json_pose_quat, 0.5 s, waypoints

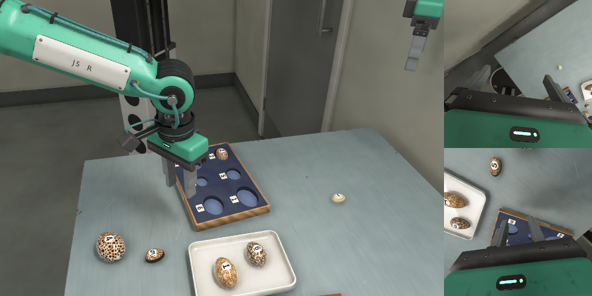R 336 -454 936, 0 0 -100, -99 16 0, 40. L 651 -14 1108, 0 0 -100, 0 -100 0, 110. Camera 682 -893 1412, -41 71 -58, 87 50 0
{"right": {"position": [0.336, -0.454, 0.936], "rotation": [0.000, -0.649, 0.761, 0.003], "gripper": 0.040}, "left": {"position": [0.651, -0.014, 1.108], "rotation": [0.001, -1.000, 0.000, 0.001], "gripper": 0.110}}

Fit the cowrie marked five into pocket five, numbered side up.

{"right": {"position": [0.348, -0.550, 0.923], "rotation": [-0.003, -0.471, 0.882, 0.005]}, "left": {"rotation": [0.001, -1.000, 0.000, 0.000]}}
